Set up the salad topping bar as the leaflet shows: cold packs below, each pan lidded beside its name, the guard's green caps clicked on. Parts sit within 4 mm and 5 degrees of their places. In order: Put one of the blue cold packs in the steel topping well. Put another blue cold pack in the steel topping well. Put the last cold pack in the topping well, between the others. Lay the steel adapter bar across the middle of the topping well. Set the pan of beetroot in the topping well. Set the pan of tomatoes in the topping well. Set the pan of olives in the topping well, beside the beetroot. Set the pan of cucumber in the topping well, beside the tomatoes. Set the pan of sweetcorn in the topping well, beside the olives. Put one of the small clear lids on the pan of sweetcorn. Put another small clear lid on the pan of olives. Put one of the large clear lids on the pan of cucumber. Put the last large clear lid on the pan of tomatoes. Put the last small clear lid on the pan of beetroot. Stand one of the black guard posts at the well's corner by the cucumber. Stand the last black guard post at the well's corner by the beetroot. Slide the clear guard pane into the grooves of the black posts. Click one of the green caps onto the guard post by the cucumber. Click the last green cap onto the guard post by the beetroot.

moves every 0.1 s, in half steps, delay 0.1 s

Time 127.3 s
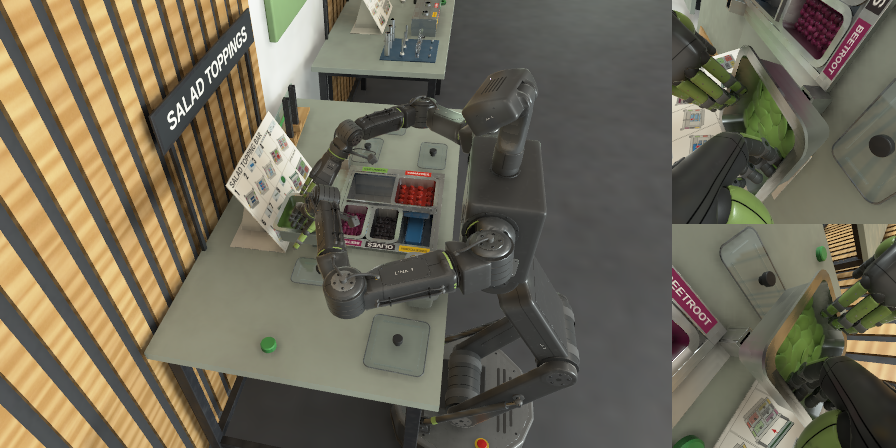C543 R472754565457581540465526410081t515499624i521596625m504595625r488595622l472596607e561715610 L460752512445581481493473404081t515501625i521404625m504405625r487405621l473407608e494710423

R501494530 L491496495
Ri500480501
Rm500486499 Lm499515499
hold
Rm500486499 L493498483497496501500i499519501
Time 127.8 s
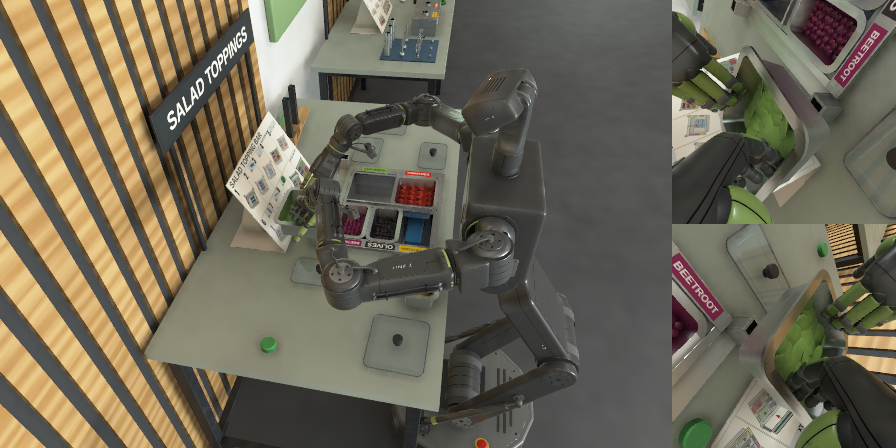C543 R472754569457581540465526410081t515499624i521596625m504595625r488595622l472596607e563715611 L460751516445581481493473404081t515501625i521405625m504405625r487405621l473407608e494709427

Lm500515499 B497496500
Ri499480500m500486499 B490489500
Ri499479500 B481480501
B472472501
B465464501
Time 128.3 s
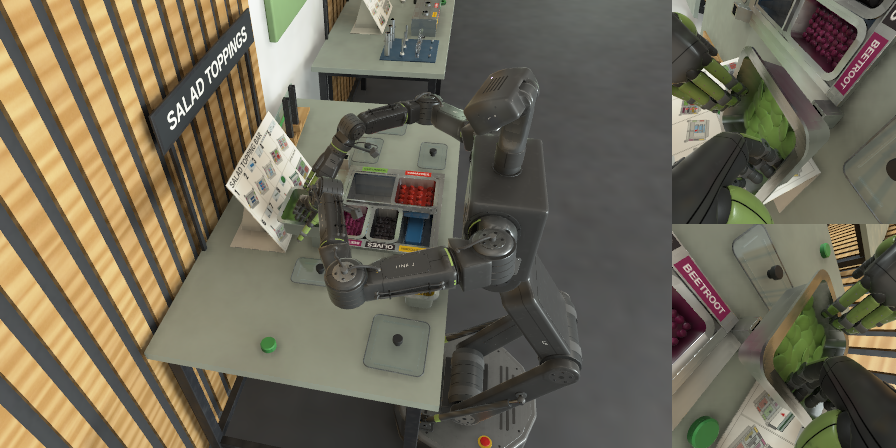C543 R476754571457581540465526410080t515499624i521595625m504594625r488595622l472596607e568715615 L464752518445582482493474404080t515501625i521405625m504406625r487405621l473407608e499709430

B460459501
L492498485 B457455501
Li500519501 B456454501
Rm500487500 B457454501
B458457501
